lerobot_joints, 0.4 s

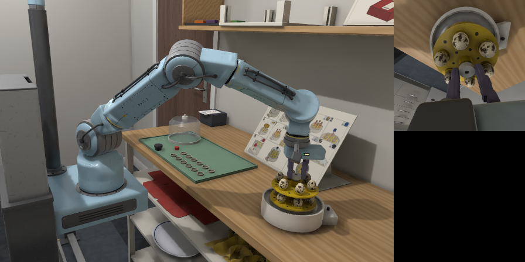R joints 67 47 37 77 -51 77 -102, 478 -437 141, 1 0 -100, 81 -59 0, 27. Torso joints 524. Base. Camera -208 -975 514, 53 80 -30, 84 -54 4
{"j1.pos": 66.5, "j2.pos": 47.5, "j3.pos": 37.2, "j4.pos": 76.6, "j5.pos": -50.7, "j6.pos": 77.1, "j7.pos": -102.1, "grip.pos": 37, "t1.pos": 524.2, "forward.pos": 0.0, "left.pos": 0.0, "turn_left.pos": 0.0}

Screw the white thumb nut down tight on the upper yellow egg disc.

{"j1.pos": 62.1, "j2.pos": 46.3, "j3.pos": 30.4, "j4.pos": 75.7, "j5.pos": -44.8, "j6.pos": 75.8, "j7.pos": -64.5, "grip.pos": 26, "t1.pos": 523.5, "forward.pos": 0.0, "left.pos": -0.2, "turn_left.pos": 0.0}
